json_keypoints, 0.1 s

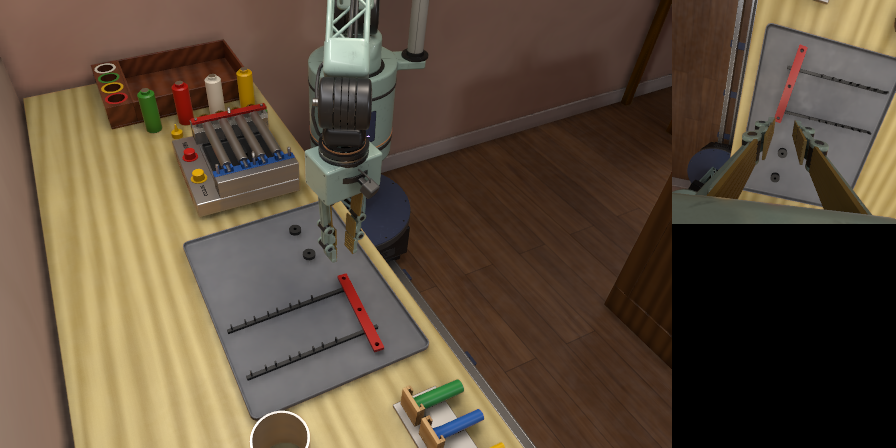R 874 -142 142, -2 -1 -100, 43 -90 0, 37. Base. Camera 1701 -249 980, -73 8 -68, 11 99 0
{"arm": {"points": [875.8, -141.4, 262.1, 861.7, -116.6, 142.1, 885.8, -167.7, 142.0]}, "base": [0.0, 0.0, 0.000]}

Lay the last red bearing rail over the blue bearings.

{"arm": {"points": [920.2, -122.7, 243.3, 911.1, -96.2, 123.2, 929.1, -149.8, 123.3]}, "base": [0.1, 0.2, 0.000]}
